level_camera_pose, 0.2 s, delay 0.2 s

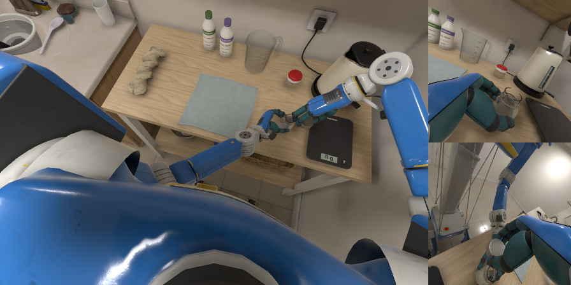R 296 531 277, 0 100 0, -99 0 -10, 37, tips 15 21 124, 21 73 125, 4 73 125. L 283 674 348, 91 41 5, 6 0 -100, 46, tips 15 -13 124, 20 -74 125, 4 -74 125. Base. Camera 709, 0 93 36, 100 0 0
R574633319500600500401500490037t500500500i500500500m500500500 L571668337591541505506500400046t500500500i500500500m500500500 B500500500

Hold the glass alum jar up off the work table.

R565631321500600500414500449022t502528492i499483496m500490497 L563655331591541506506501400032t504456486i500530490m501516495
